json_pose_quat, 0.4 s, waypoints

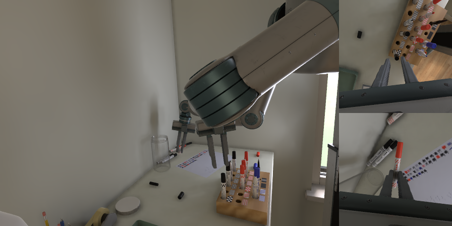R 571 -368 73, 23 5 -97, -97 -8 -23, 15. L 393 39 187, -10 1 -100, -98 -16 9, 32. Base. Camera 475 742 530, 12 -97 -21, -99 -11 -8
{"right": {"position": [0.571, -0.368, 0.073], "rotation": [0.096, -0.732, 0.671, -0.070], "gripper": 0.015}, "left": {"position": [0.393, 0.039, 0.187], "rotation": [0.026, 0.762, -0.646, -0.041], "gripper": 0.032}, "base": [0.000, 0.000, 0.000]}

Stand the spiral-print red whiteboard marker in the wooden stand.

{"right": {"position": [0.503, -0.250, 0.141], "rotation": [0.272, -0.895, 0.328, -0.136], "gripper": 0.009}, "left": {"position": [0.418, 0.028, 0.238], "rotation": [0.118, 0.859, -0.470, -0.166]}}
